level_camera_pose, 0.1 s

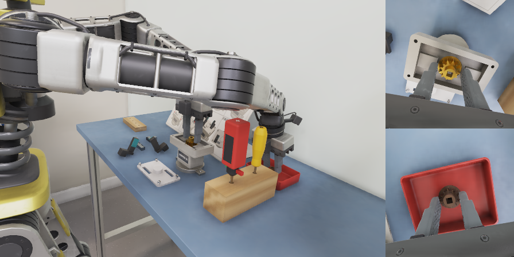R 259 372 708, 21 97 15, 60 0 -80, 30. L 15 304 751, 0 100 0, 68 0 -73, 38. Base. Camera 1256, 2 35 94, 100 -6 0
R565593427521597515560500420030 L504576438500600500568500427038 B500500500

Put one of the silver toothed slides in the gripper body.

R565587427 L503571438500600500568500426032
